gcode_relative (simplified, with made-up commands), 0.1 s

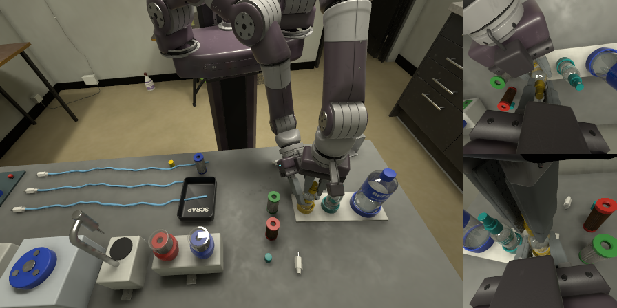R 534 86 55, 83 8 -55, 11 -99 2, 34. L 537 88 112, 0 -1 -100, 48 88 -1, 21. Base. Camera 793 -141 596, -66 7 -75, 19 98 -7

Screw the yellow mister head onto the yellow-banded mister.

T1 G91 G1 X0.0 Y0.0 Z0.0 A0.0 B0.0 C0.0 S23.7
T2 G91 G1 X-0.1 Y-0.6 Z-0.1 A0.0 B0.0 C0.0 S0.0
